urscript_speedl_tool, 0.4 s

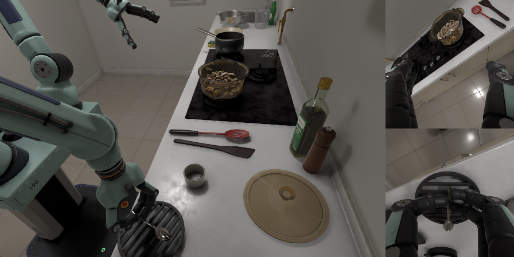R -180 541 288, 12 99 -8, 59 0 80, 0, tips 0 -13 159, 15 9 160, -15 9 160. L -243 272 1046, 73 67 -14, -52 41 -75, 152, tips 0 92 177, 15 -91 178, -15 -91 178. Camera 581, -4 64 77, 100 6 0

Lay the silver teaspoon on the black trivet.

speedl(in_tool([0.007, 0.000, 0.047, 0.00, 0.00, 0.00]), a=5) # right
rq_move(255) # right
set_thumb([0.000, 0.000, 0.000]) # right
set_index([0.000, 0.000, 0.000]) # right
set_middle([0.000, 0.000, 0.000]) # right
speedl(in_tool([0.000, 0.000, 0.000, 0.00, 0.00, 0.00]), a=5) # left
rq_move(0) # left
set_thumb([0.000, 0.000, 0.000]) # left
set_index([0.000, 0.000, 0.000]) # left
set_middle([0.000, 0.000, 0.000]) # left
